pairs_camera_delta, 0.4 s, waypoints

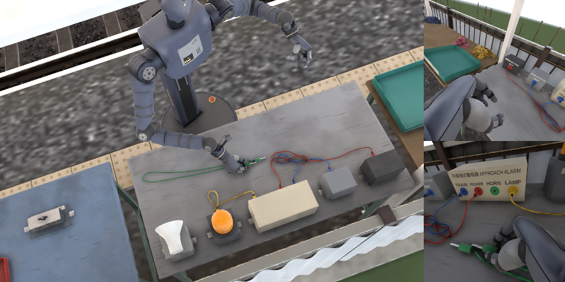R 168 117 2036, 73 9 67, 27 87 -41, 3, tips 16 33 125, 16 57 126, 6 43 73, -10 40 65, -21 39 58. L 415 -356 1949, -10 94 33, -97 -16 17, 13, tips 15 -27 124, 15 -67 125, 7 -44 74, -10 -40 66, -21 -39 60. Base. Camera 1930, -9 -40 -91

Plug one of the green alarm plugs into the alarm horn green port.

R: position x=-6 y=-4 z=-13 rotation rx=+0.0 ry=-0.1 rz=+0.0 grip=-3 thumb thumb_x=+1 thumb_y=+17 thumb_z=-5 index index_x=+3 index_y=-17 index_z=-7 middle middle_x=+1 middle_y=+0 middle_z=-4 ring ring_x=+0 ring_y=+0 ring_z=-4 little little_x=+0 little_y=+1 little_z=-4 | L: position x=+0 y=+0 z=+0 grip=-1 thumb thumb_x=+0 thumb_y=+0 thumb_z=+0 index index_x=-1 index_y=-1 index_z=+0 middle middle_x=+0 middle_y=+0 middle_z=+0 ring ring_x=+0 ring_y=+0 ring_z=-1 little little_x=+0 little_y=+0 little_z=+0
